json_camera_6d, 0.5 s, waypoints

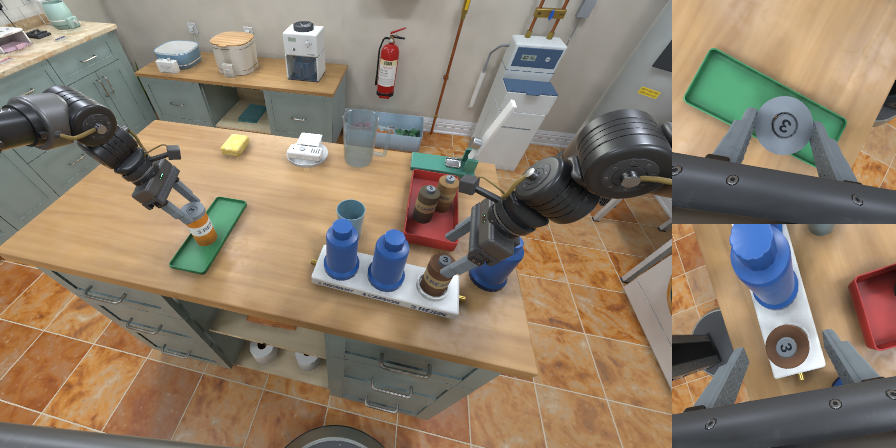R 223 56 567, -40 49 77, 34 -71 62, 80. L -359 -36 719, 42 58 70, 5 75 -65, 57. Base. Head 5 49. Camera 636, 0 -66 -75
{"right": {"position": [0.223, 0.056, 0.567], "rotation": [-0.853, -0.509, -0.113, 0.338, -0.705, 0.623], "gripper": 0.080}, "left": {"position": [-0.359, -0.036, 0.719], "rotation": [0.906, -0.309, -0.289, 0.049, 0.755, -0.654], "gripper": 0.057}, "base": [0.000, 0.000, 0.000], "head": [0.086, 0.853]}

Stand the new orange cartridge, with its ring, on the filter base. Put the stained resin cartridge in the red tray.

{"right": {"position": [0.223, 0.062, 0.574], "rotation": [-0.853, -0.508, -0.117, 0.338, -0.711, 0.617], "gripper": 0.072}, "left": {"position": [-0.359, -0.031, 0.725], "rotation": [0.906, -0.309, -0.288, 0.049, 0.755, -0.654], "gripper": 0.068}, "base": [0.000, 0.000, 0.000], "head": [0.085, 0.853]}
